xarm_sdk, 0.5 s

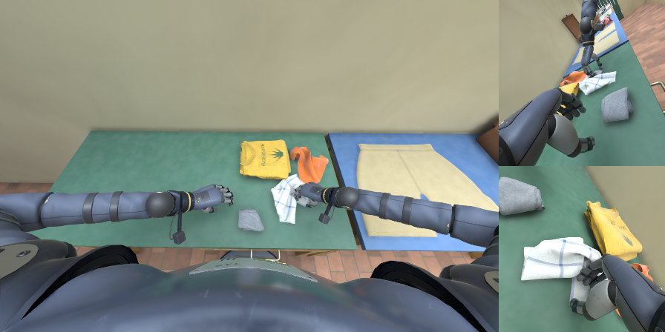R 386 -220 823, -1 -1 -100, 66 75 -2, 32, tips 15 23 124, 22 71 126, 4 70 125, -12 71 121, -28 73 109. L 312 114 926, 12 -23 -97, -44 86 -26, 45, tips 15 -17 124, 21 -77 125, 4 -77 126, -13 -77 122, -28 -79 109. Base. Head 3 58. Camera 119 4 1528, 53 3 -85, 5 -100 0
right.set_servo_cartesian([385.6, -219.6, 823.3, -179.0, 0.0, 138.7])
right.set_gripper_position(287)
right.move_thumb(15.0, 23.0, 124.3)
right.move_index(21.6, 70.6, 125.9)
right.move_middle(3.9, 70.1, 125.2)
right.move_ring(-12.4, 70.6, 121.4)
right.move_little(-27.8, 73.1, 108.8)
left.set_servo_cartesian([312.3, 114.4, 925.7, -165.2, 0.2, -153.2])
left.set_gripper_position(398)
left.move_thumb(14.7, -16.9, 124.3)
left.move_index(20.8, -76.8, 125.2)
left.move_middle(3.8, -76.9, 125.5)
left.move_ring(-12.6, -77.2, 121.9)
left.move_little(-27.7, -79.1, 109.4)
base.move(0.0, 0.0, 0.0)
head.move(3.0, 58.1)

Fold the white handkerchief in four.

right.set_servo_cartesian([385.5, -219.6, 814.2, -179.1, 0.0, 138.6])
right.move_thumb(14.4, 22.6, 124.4)
right.move_index(20.5, 70.2, 124.8)
right.move_middle(4.0, 69.9, 125.2)
right.move_ring(-12.4, 70.7, 121.4)
right.move_little(-27.8, 73.3, 108.8)
left.set_servo_cartesian([312.2, 114.4, 925.7, -165.1, 0.2, -153.2])
left.set_gripper_position(399)
left.move_thumb(14.8, -16.7, 124.3)
left.move_index(20.8, -76.5, 125.2)
left.move_middle(3.8, -76.5, 125.5)
left.move_ring(-12.6, -76.9, 121.9)
left.move_little(-27.7, -79.3, 109.4)
base.move(0.1, 0.0, 0.0)
head.move(2.8, 58.1)
